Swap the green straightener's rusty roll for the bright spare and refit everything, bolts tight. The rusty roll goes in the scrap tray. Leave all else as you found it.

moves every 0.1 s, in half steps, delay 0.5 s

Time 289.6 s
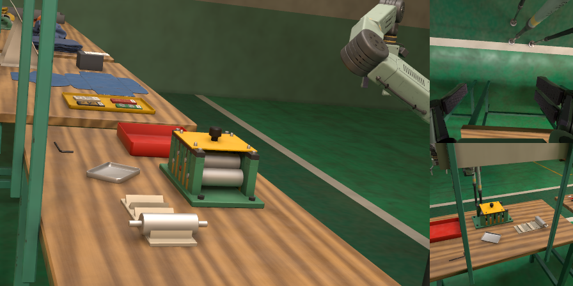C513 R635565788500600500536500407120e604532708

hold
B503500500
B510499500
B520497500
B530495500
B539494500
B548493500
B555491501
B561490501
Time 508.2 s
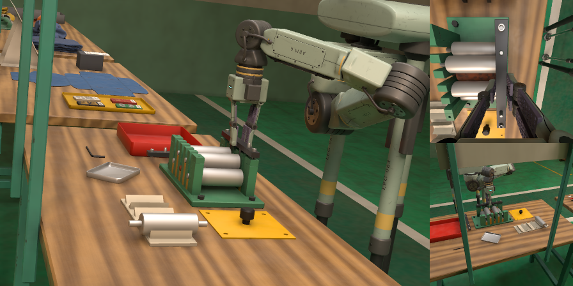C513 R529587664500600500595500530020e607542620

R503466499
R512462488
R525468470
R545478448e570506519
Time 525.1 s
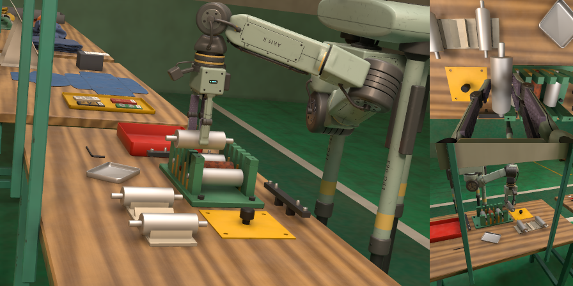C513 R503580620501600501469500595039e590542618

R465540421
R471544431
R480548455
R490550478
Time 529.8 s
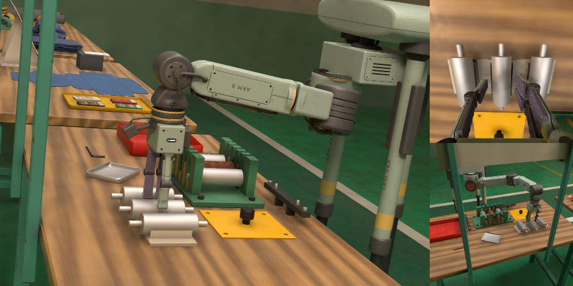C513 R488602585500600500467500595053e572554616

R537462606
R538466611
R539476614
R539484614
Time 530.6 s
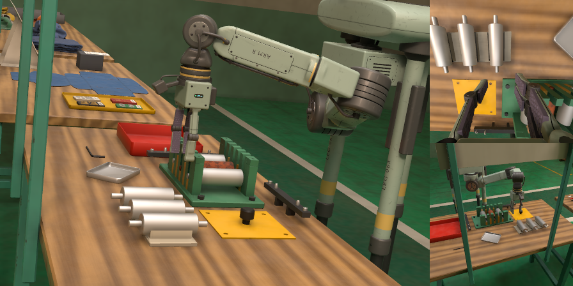C513 R500585619500600498469501595053e588545617

R532510591
R525524571
R511544539
R503560514
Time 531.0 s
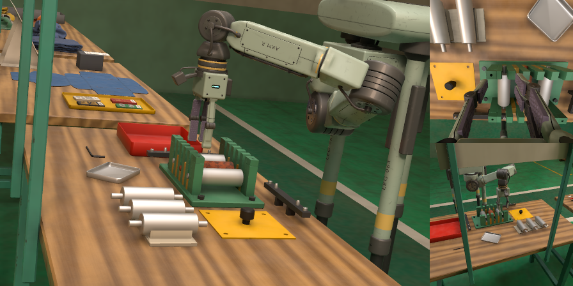C513 R509584644499600498469501595053e594542619

R499570502
R500568500
R500556500
R500542500
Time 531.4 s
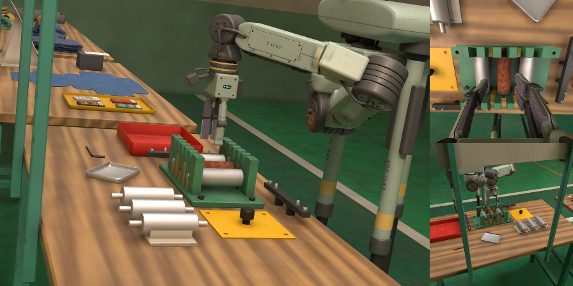C513 R514589659500600499469501595053e594541619

R500522500
R500506500500500500460
R500500500500500500460
R500500500500500500460
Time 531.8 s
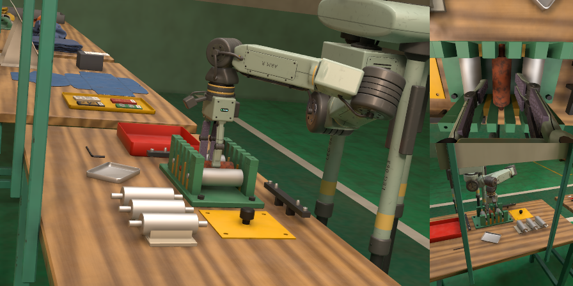C513 R514602659500600500469500595053e594546617

R500500500500500500460
R500500500500500500461
hold
hold
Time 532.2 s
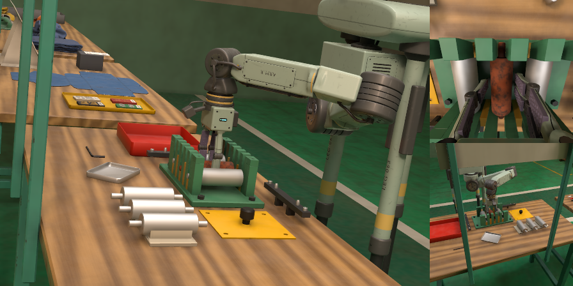C513 R514605659500600500469500595046e594548617

hold
hold
hold
R500476500
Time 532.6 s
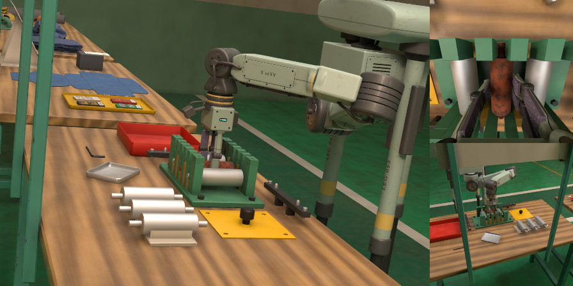C513 R514605659500600500469500595039e594548617

R500452500e501488503
R500434500e499480506
R500422500
R500424500
R500428504
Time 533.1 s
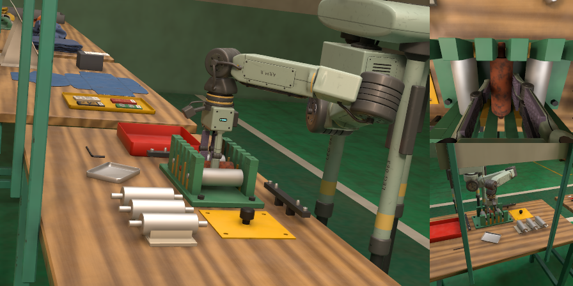C513 R514605659500600500469500595039e594547617

R492436521
R482442543
R470464570
R460486590e414482512
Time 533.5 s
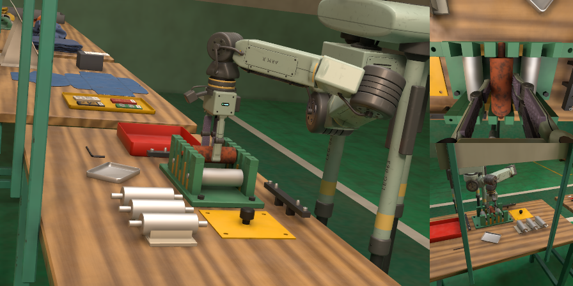C513 R514592659500600500470500595039e594542618

R456496602e393498511
R457496600e395496519
R456496602e389504527
R457498600e393502534
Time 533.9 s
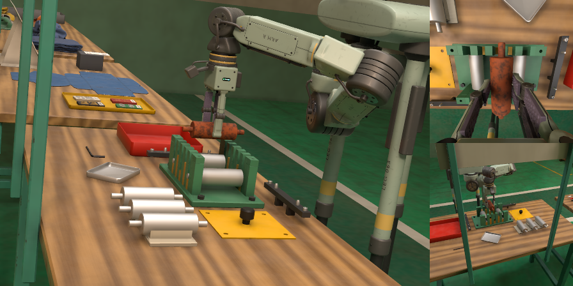C513 R511580665500600500469501595039e587534621

R456502602e391508542
R459506601e394512549
R460512599
R459518597
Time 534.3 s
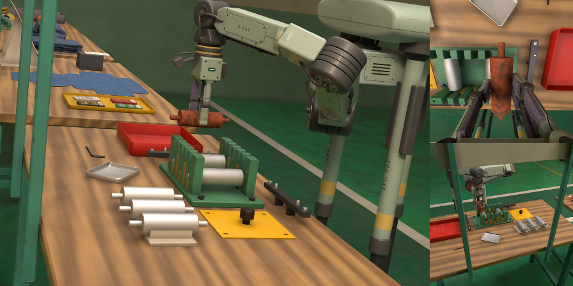C513 R502580686501600499469501595039e564534625

R457522596e414514563
R456524597e406534568
R457526596e419530570
R460526595e434514575
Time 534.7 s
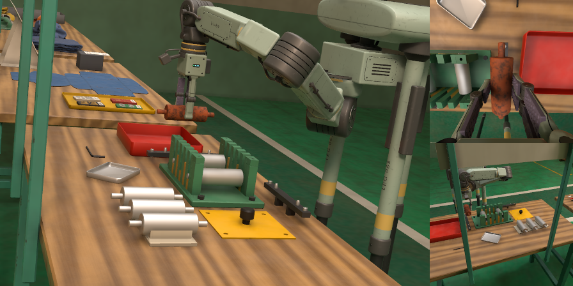C513 R493583707501600499469501595039e541535636

R464530583e447510569
R471536564e461512554
R484540535
R495538513
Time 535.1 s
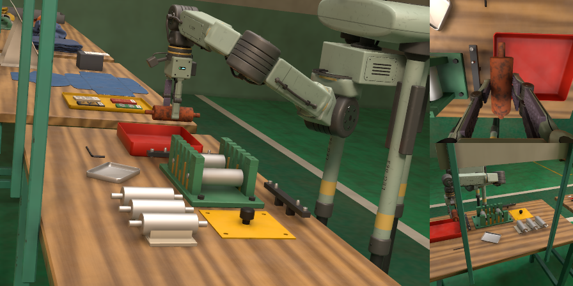C513 R484589728501600499469501595039e522540650

R497520501
R501504498
hold
R501492498
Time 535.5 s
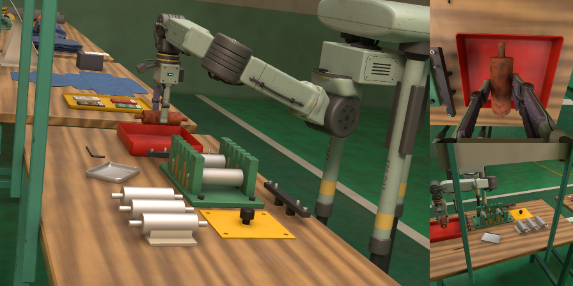C513 R477597744501600499469501595039e513543662

hold
hold
hold
hold
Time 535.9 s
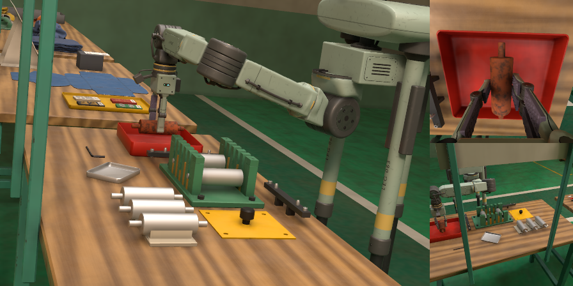C513 R476602745500600500469501595039e513545662

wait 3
R502514501
R502534501
R501540498
R501526498
R501510498
R502504501500500500514
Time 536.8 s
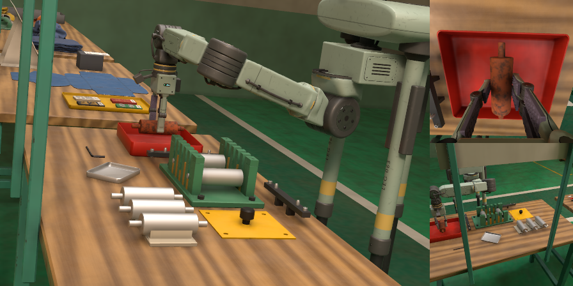C513 R476604745500600500469500595039e513545662

hold
hold
hold
hold
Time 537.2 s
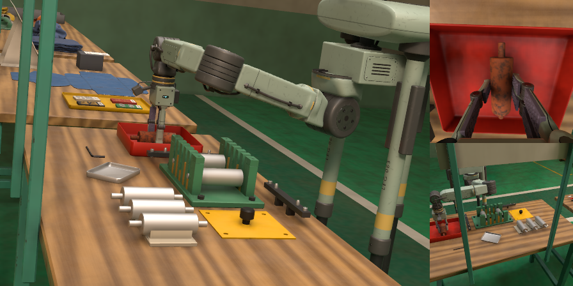C513 R476611744500600500469500595039e512548661

hold
R500478500
R500456500
R499450497
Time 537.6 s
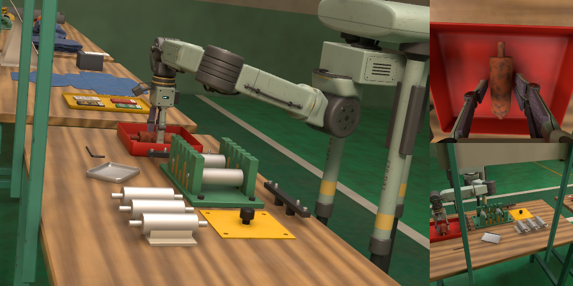C513 R477611745500600500469500595053e512548662

R502458489
R503460460
R507460430
R511464404
R512470391
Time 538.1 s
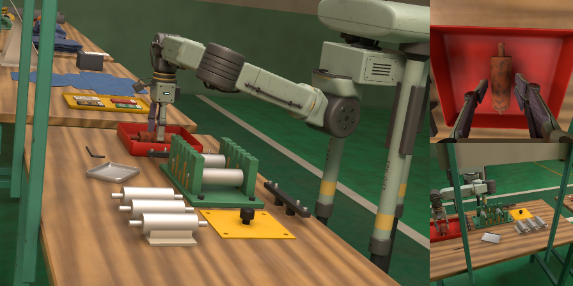C513 R477605744500600500469500595053e513545662

R512472382e569504420
R512472379e570508425
R512472382e572508434
R511472383
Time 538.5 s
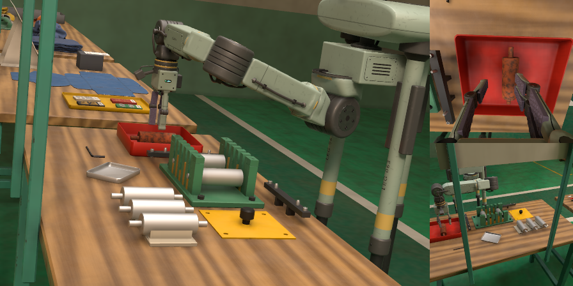C513 R478597734500600500469500595053e521542652

R511478383498498499500
R512482382
R512490379
R512494379e575502463
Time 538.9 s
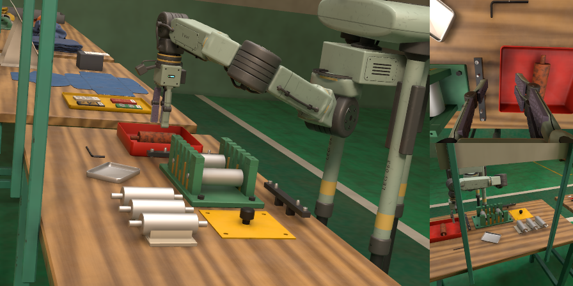C513 R480590709500600500469500595053e536543636

R513498377e577490472
R512500379e570496476
R512500379
R512500379500498500500
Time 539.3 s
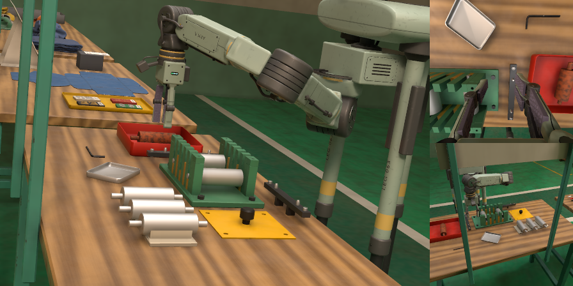C513 R483586684500600500469500595053e552545625

R513502380e549504487
R514504378e547486495
R513508380e539488497
R511514383e526506495
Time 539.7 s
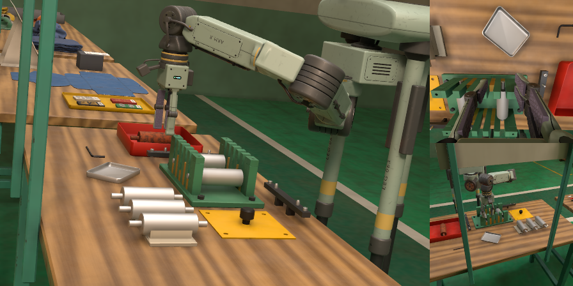C513 R486586658500600500469500595053e567545620

R511522381e518518492
R511524381e510522492
R511526381497498501500
R511526381
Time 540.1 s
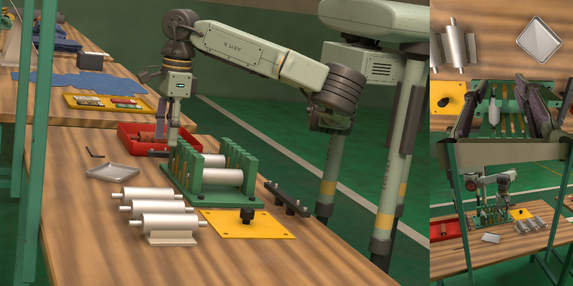C513 R489586633500600500468500595053e576545618

R512526379
R511524383
R510526390
R509524396
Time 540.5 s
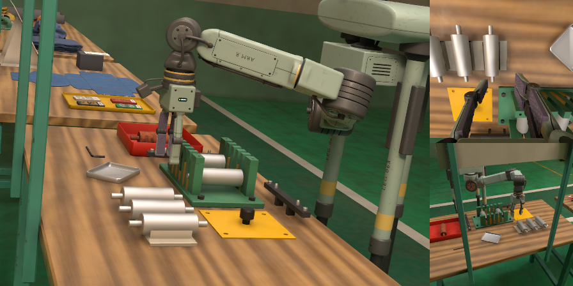C513 R491590608500600501468499595053e579549616

R506520415
R503512441
R499506471
hold
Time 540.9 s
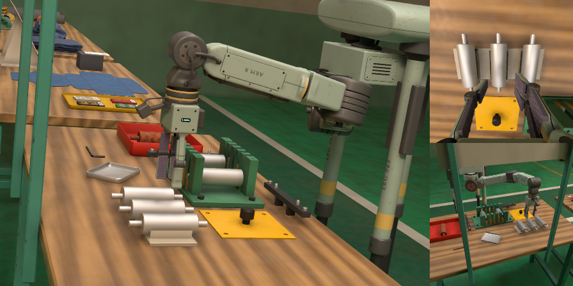C513 R494596582500600501467500594053e575553616

R497500501
hold
R498500499500498500500
hold
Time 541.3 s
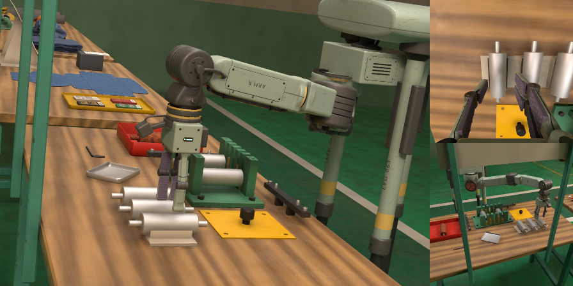C513 R496599566500600500467500594053e569555617

R499500502
hold
hold
hold
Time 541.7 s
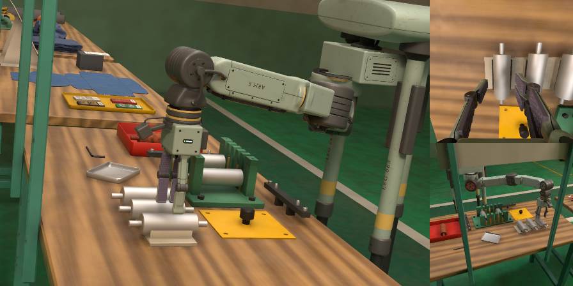C513 R496600566500600500467500594053e569554617

hold
hold
R498500499
hold
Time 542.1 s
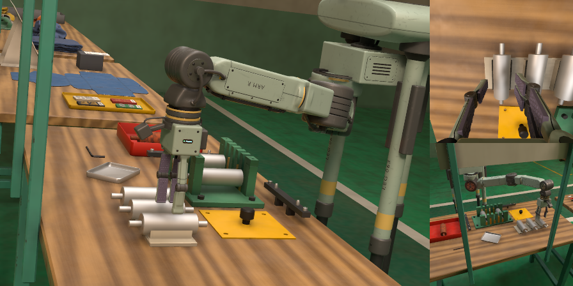C513 R496600566500600500466500594053e569554617

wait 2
R498520499500502500500
R494536499
R496544500
R498536499
R501522498
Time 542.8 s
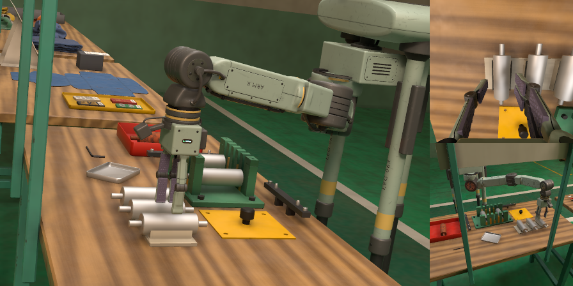C513 R495600566500600500466500594053e568554617

hold
hold
R502500501500500500460
R500500500500500500460
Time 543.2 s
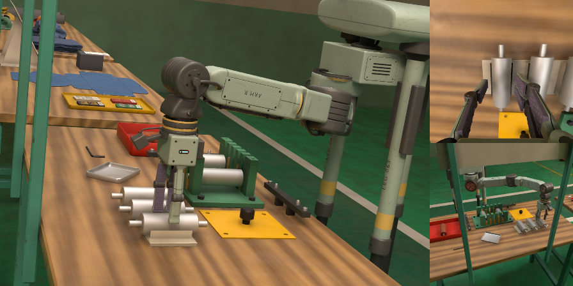C513 R495606566500600500467500594053e569558616

R500500500500500500460
R500500500500500500460
R501500498500500500460
hold
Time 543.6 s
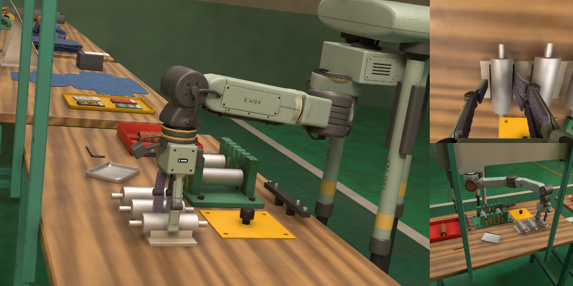C513 R495608566500600500467500594053e569559616

hold
hold
hold
hold
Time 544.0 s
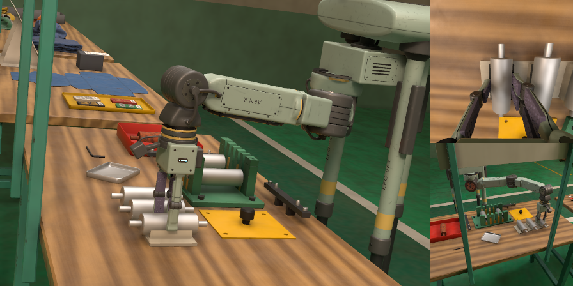C513 R495608566500600500467500594039e569559616

R500474500
R502448501
R500422507
R504410521
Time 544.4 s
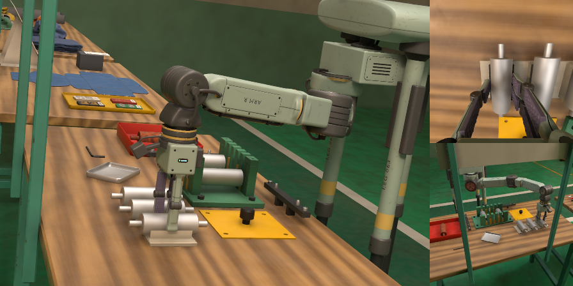C513 R495608566500600500467500594039e569559616

R510422550
R517444577
R521458594500502500500
R522460599
R522462604
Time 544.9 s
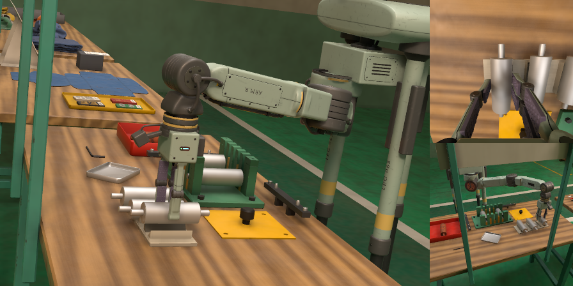C513 R495598567500600500467500594039e569553617

R523464602
R523470607
R523476607
R522484608503502499500e528494503
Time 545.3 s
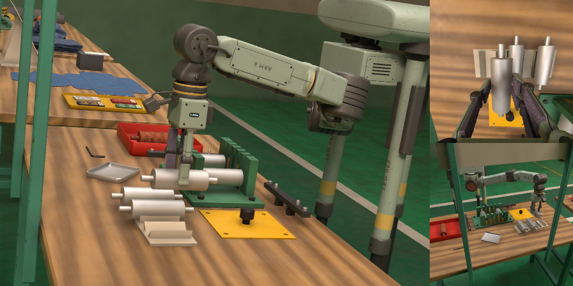C513 R498588583500600499468501595039e582547617

R521490606
R521496606
R521496606
R523498609
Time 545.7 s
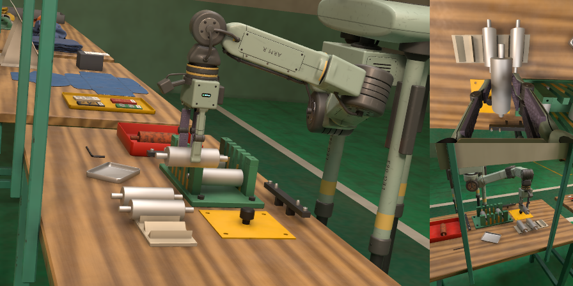C513 R503583605500600499468501595039e591543618

R523498607500502500500
R522498604
R520496600
R517496580
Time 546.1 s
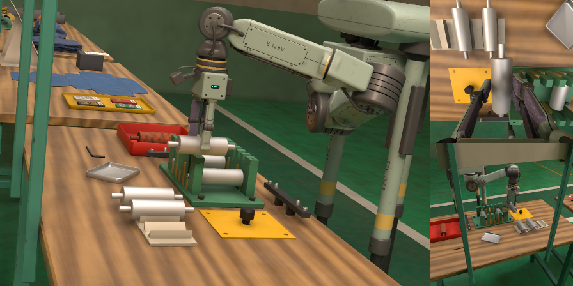C513 R507582626500600499468501595039e595542618

R512496558
R506494529
hold
hold
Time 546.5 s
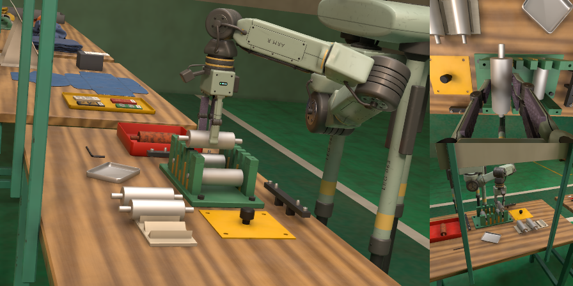C513 R512583649500600499469501595039e595538620

hold
hold
hold
hold
